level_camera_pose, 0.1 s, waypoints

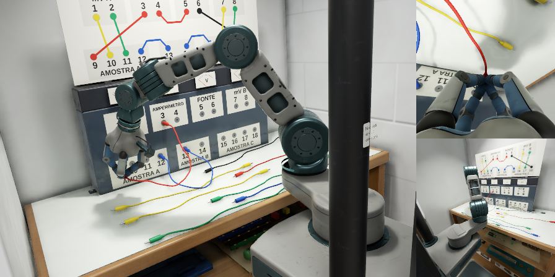R -292 349 939, -34 89 29, -94 -32 -12, 3, tips 0 -13 157, 12 0 158, 0 9 155, -9 0 155. Base. Camera 441, -3 28 96, 99 10 0
R427587485466589529406468488003t500500500i500500500m500500500r500500500 B500500500

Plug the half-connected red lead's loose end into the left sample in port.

R428585486475589537406469512000t500524485i465500474m500471478r530500478 B501500500
